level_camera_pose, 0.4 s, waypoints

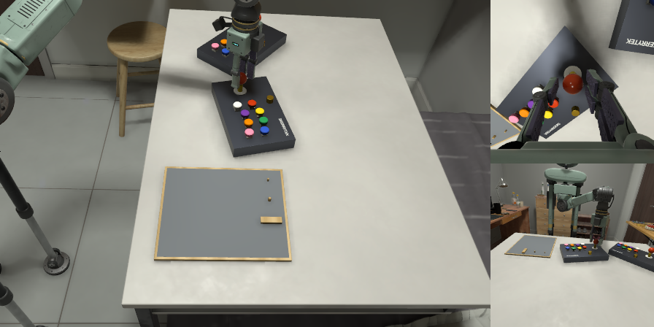R 38 703 899, 0 100 0, 50 0 87, 44. Camera 789, 5 76 65, 100 -7 0
R510676475500600500550500587044

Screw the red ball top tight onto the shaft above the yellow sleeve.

R510676475500600500568500573022
